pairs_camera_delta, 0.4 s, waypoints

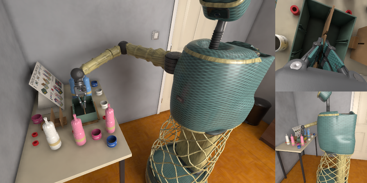R -397 102 1041, 11 97 20, -91 18 -38, 3. Base. Camera 737, 5 -84 -54

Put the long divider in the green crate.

position x=-1 y=+3 z=+2 rotation rx=+0.0 ry=+0.0 rz=+0.1 grip=-3 | base forward=+0 left=+0 turn_left=+0.0
